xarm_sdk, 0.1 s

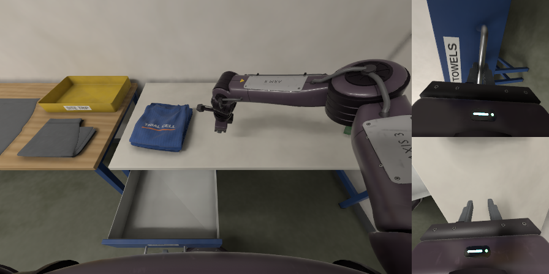R 633 -65 952, 36 -1 -93, 93 -12 36, 34. L 173 165 682, 97 0 -25, -25 0 -97, 12. Base. Head 0 50. Camera 131 1 1478, 64 0 -77, 0 -100 0
right.set_servo_cartesian([633.5, -65.4, 952.1, 159.1, -1.7, 83.3])
right.set_gripper_position(264)
left.set_servo_cartesian([172.9, 165.1, 681.8, -104.8, -0.1, -90.0])
left.set_gripper_position(92)
base.move(0.0, 0.0, 0.0)
head.move(0.0, 49.9)

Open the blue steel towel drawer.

right.set_servo_cartesian([633.4, -65.5, 952.1, 159.1, -1.7, 83.3])
left.set_servo_cartesian([171.7, 164.4, 680.6, -105.1, -0.1, -90.0])
left.set_gripper_position(308)
